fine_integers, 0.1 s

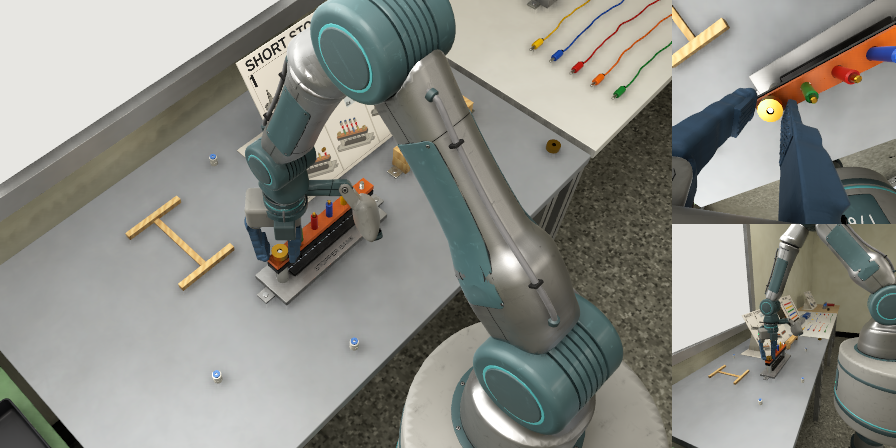R 483 34 101, 0 0 -100, -63 -77 -1, 32. Camera -98 416 1187, 43 -36 -82, -64 -77 0
48325,3382,10059,-29548,10543,-56,3186

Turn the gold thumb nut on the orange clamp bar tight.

48777,3252,9931,-30774,6038,-27,3243
